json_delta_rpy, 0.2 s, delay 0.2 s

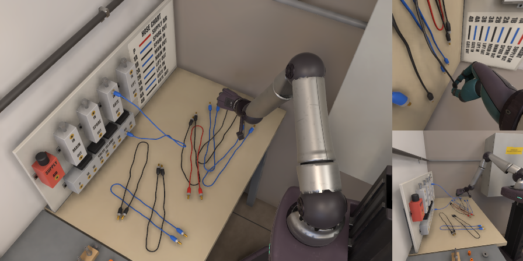R 396 -536 70, -3 -79 -61, 100 -3 0, 2, tips 15 34 124, 16 58 126, 7 45 63, -10 43 56, -22 41 51. Base. Camera 245 507 1280, 16 -57 -80, -96 -27 0

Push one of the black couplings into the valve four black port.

{"arm": {"position": {"x": 24.3, "y": 22.0, "z": 5.2}, "rotation": {"roll": -0.2, "pitch": 0.0, "yaw": 7.7}, "grip": 0.00, "thumb": {"thumb_x": 0.0, "thumb_y": 3.3, "thumb_z": -1.2}, "index": {"index_x": -0.1, "index_y": -3.1, "index_z": -1.2}}}
